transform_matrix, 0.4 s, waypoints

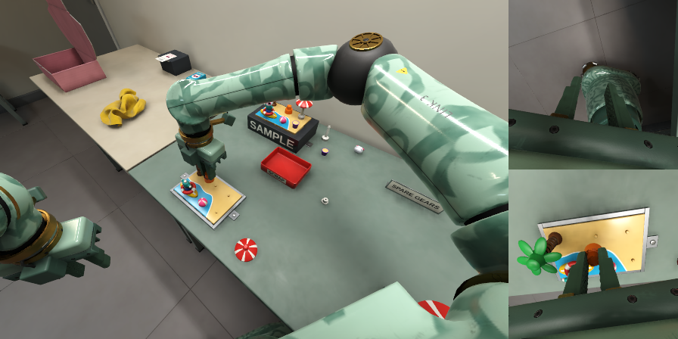R 536 -26 80, 0 0 -100, -81 -58 -1, 15. L 380 226 93, -1 0 -100, 1 -100 0, 34. Base. Head -20 50. Camera 179 -26 495, 60 -22 -77, -34 -94 0
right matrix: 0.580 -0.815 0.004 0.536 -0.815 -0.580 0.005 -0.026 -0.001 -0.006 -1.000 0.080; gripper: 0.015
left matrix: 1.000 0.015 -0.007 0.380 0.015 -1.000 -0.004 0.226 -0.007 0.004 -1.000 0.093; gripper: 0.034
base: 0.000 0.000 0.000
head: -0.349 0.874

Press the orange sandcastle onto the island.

right matrix: 0.580 -0.814 0.004 0.536 -0.814 -0.580 0.005 -0.033 -0.001 -0.006 -1.000 0.063; gripper: 0.000
left matrix: 1.000 0.015 -0.006 0.380 0.015 -1.000 -0.003 0.226 -0.007 0.003 -1.000 0.093
